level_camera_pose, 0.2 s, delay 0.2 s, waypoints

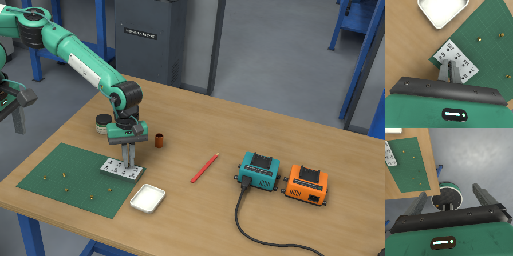R -338 543 651, 0 100 0, -25 0 -97, 110. L -119 802 920, 6 98 -19, -96 0 -28, 6. Camera 1703, 5 58 81, 100 -9 0
R416636413500600500475500403110 L470700480506598481404500472006

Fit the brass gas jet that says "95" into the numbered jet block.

L470701480506598481404500472005
